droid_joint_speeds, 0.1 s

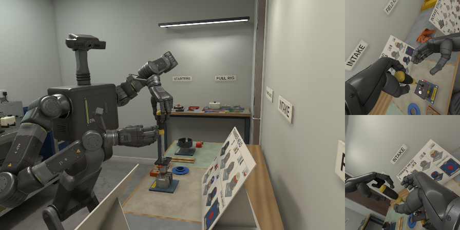R joints 18 44 -28 135 47 -28 96, 382 -36 1180, 3 100 -2, 100 -3 1, 60, tips 15 9 124, 21 85 126, 4 84 125, -12 85 121, -28 87 109. L joints 130 33 -107 120 88 -62 67, 394 38 1206, 0 0 -100, -91 41 0, 38, tips 15 -20 124, 24 -73 125, 7 -74 125, -10 -41 65, -21 -40 59. Torso joints 382. Base. Camera 928 -793 1420, -48 85 -20, 87 49 -3

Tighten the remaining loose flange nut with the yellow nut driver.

[0.01, -0.01, 0.00, 0.00, 0.00, -0.01, 0.00, 0.37, 0.000, 0.000, 0.000, 0.000, 0.000, 0.000, 0.000, 0.000, 0.000, 0.000, 0.000, 0.000, 0.000, 0.000, 0.000, 0.27, -0.74, -0.16, -0.29, 0.40, -0.92, 1.94, 0.69, 0.000, -0.020, 0.000, 0.000, 0.020, 0.000, 0.000, 0.010, 0.000, 0.000, 0.000, 0.000, 0.000, 0.000, 0.000, -0.002, 0.000, 0.000, 0.00]
